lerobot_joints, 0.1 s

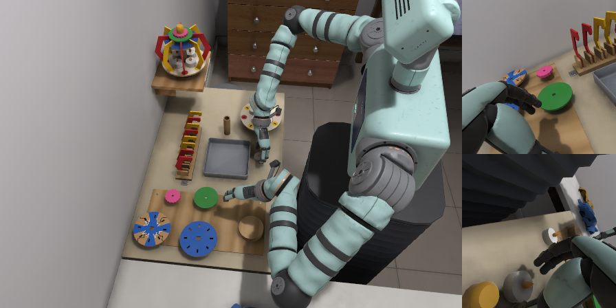R joints 70 48 -106 105 108 -23 -64, 337 -79 34, 19 9 -98, -44 90 0, 51, tips 12 7 105, 18 72 106, 4 70 106. L joints 29 50 -69 132 27 -102 146, 359 139 91, 20 -29 -94, -91 -41 -7, 72, tips 13 3 105, 18 -82 106, 4 -82 106. Torso joints 315. Base. Camera 243 674 1082, 15 -56 -81, -97 -25 0
{"right_j1.pos": 69.9, "right_j2.pos": 48.1, "right_j3.pos": -105.6, "right_j4.pos": 104.8, "right_j5.pos": 107.5, "right_j6.pos": -22.9, "right_j7.pos": -64.5, "right_grip.pos": 63, "right_thumb_x.pos": 12.5, "right_thumb_y.pos": 7.2, "right_thumb_z.pos": 104.7, "right_index_x.pos": 17.8, "right_index_y.pos": 71.9, "right_index_z.pos": 105.9, "right_middle_x.pos": 3.8, "right_middle_y.pos": 69.7, "right_middle_z.pos": 105.6, "left_j1.pos": 29.2, "left_j2.pos": 49.7, "left_j3.pos": -68.6, "left_j4.pos": 131.5, "left_j5.pos": 26.8, "left_j6.pos": -102.0, "left_j7.pos": 145.7, "left_grip.pos": 89, "left_thumb_x.pos": 13.2, "left_thumb_y.pos": 2.6, "left_thumb_z.pos": 104.6, "left_index_x.pos": 18.1, "left_index_y.pos": -81.9, "left_index_z.pos": 105.7, "left_middle_x.pos": 3.6, "left_middle_y.pos": -81.7, "left_middle_z.pos": 105.5, "t1.pos": 314.7, "forward.pos": 0.0, "left.pos": 0.0, "turn_left.pos": 0.0}

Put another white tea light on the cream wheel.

{"right_j1.pos": 68.0, "right_j2.pos": 47.0, "right_j3.pos": -105.1, "right_j4.pos": 102.7, "right_j5.pos": 107.5, "right_j6.pos": -22.9, "right_j7.pos": -65.9, "right_grip.pos": 55, "right_thumb_x.pos": 12.5, "right_thumb_y.pos": 11.1, "right_thumb_z.pos": 104.7, "right_index_x.pos": 17.8, "right_index_y.pos": 70.8, "right_index_z.pos": 105.9, "right_middle_x.pos": 3.8, "right_middle_y.pos": 64.8, "right_middle_z.pos": 105.6, "left_j1.pos": 29.2, "left_j2.pos": 49.7, "left_j3.pos": -68.6, "left_j4.pos": 131.5, "left_j5.pos": 26.8, "left_j6.pos": -102.0, "left_j7.pos": 145.8, "left_grip.pos": 89, "left_thumb_x.pos": 13.2, "left_thumb_y.pos": 2.6, "left_thumb_z.pos": 104.6, "left_index_x.pos": 18.1, "left_index_y.pos": -82.3, "left_index_z.pos": 105.6, "left_middle_x.pos": 3.5, "left_middle_y.pos": -81.5, "left_middle_z.pos": 105.5, "t1.pos": 314.7, "forward.pos": -0.1, "left.pos": 0.0, "turn_left.pos": 0.0}
